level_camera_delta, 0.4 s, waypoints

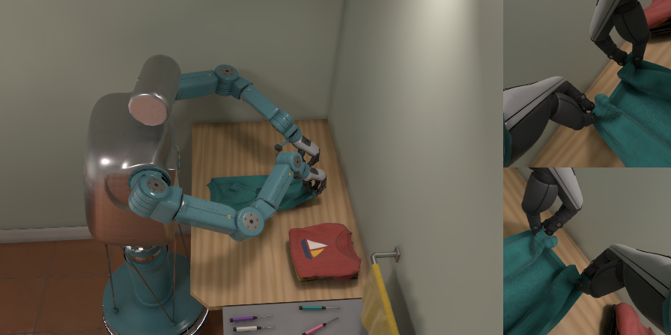R 245 1370 1255, 4 100 0, 95 -4 30, 1, tips 14 36 125, 20 51 126, 4 52 127. L 236 1371 1386, 4 100 1, -98 4 18, 0, tips 15 -36 125, 27 -48 125, 3 -48 125. Base. Camera 2220, 1 71 71, 100 -2 0

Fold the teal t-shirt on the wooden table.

R481467499500500498499t502521492i499487495m501492496 L481467499500500498500t502480493i493512495m501505497
